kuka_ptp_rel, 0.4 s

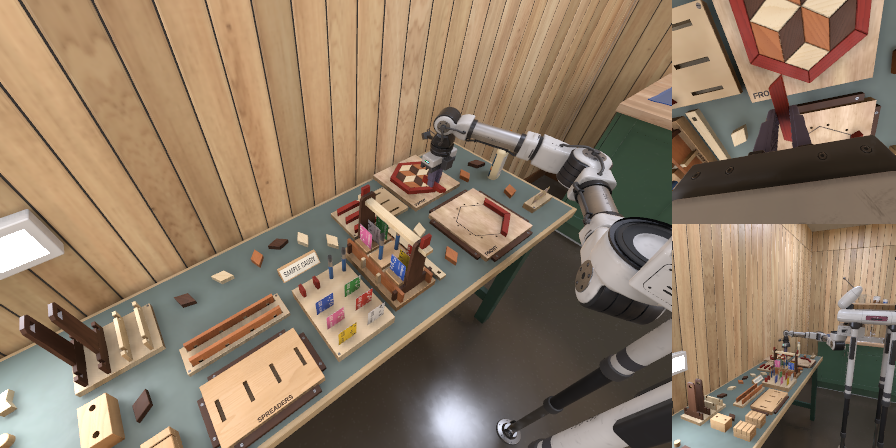R joints 60 88 -85 84 -92 94 24, 793 -178 104, 0 0 -100, 1 -100 0, 17. Torso joints 678. Base. Camera 258 570 809, 58 -37 -72, -57 -82 -4

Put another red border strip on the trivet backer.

PTP_REL {A1 8.44, A2 0.02, A3 -0.57, A4 5.63, A5 0.75, A6 -0.06, A7 -31.28}
GRIP(9.9)
